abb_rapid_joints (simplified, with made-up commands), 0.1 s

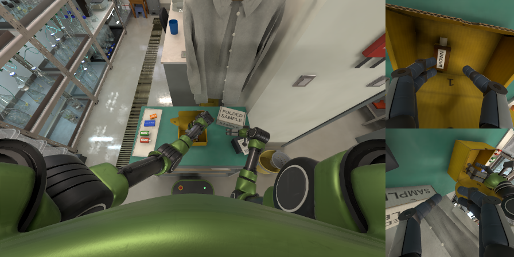R joints 24 -11 109 14 -68 -116, 477 -255 170, 40 65 -65, -34 76 55, 30, tips 0 -24 146, 12 23 147, -12 23 147. L joints -36 25 54 -32 -103 -48, 509 -11 70, 5 1 -100, -10 100 0, 50, tips 0 34 145, 12 -33 147, -12 -33 146. Torso joints 841. Base. Head 0 63. Camera 96 -3 967, 45 0 -89, 0 -100 0
T_ROB_R: MoveAbsJ [23.8,-11.4,108.7,13.8,-68.3,-115.8], v10, fine, tool0;
T_ROB_R: g_MoveTo 29.8;
T_ROB_R: Set_thumb [0.0,-24.1,145.5];
T_ROB_R: Set_index [11.5,23.0,147.0];
T_ROB_R: Set_middle [-11.5,22.6,146.7];
T_ROB_L: MoveAbsJ [-35.6,24.6,54.1,-31.8,-103.4,-48.4], v10, fine, tool0;
T_ROB_L: g_MoveTo 49.7;
T_ROB_L: Set_thumb [0.0,34.0,145.2];
T_ROB_L: Set_index [11.5,-33.1,146.8];
T_ROB_L: Set_middle [-11.5,-32.6,146.3];
Set_torso [841.1];
Set_base [0.0,0.0,0.0];
Set_head [0.1,63.1];

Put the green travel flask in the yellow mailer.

T_ROB_R: MoveAbsJ [23.7,-11.3,108.7,13.7,-68.3,-115.7], v10, fine, tool0;
T_ROB_R: g_MoveTo 30.0;
T_ROB_R: Set_thumb [0.0,-23.8,145.5];
T_ROB_R: Set_index [11.5,23.2,147.0];
T_ROB_R: Set_middle [-11.5,22.7,146.6];
T_ROB_L: MoveAbsJ [-29.6,18.0,69.1,-30.9,-111.8,-48.5], v600, fine, tool0;
T_ROB_L: g_MoveTo 50.1;
T_ROB_L: Set_thumb [0.0,33.7,145.2];
T_ROB_L: Set_index [11.5,-33.7,146.8];
T_ROB_L: Set_middle [-11.5,-32.9,146.3];
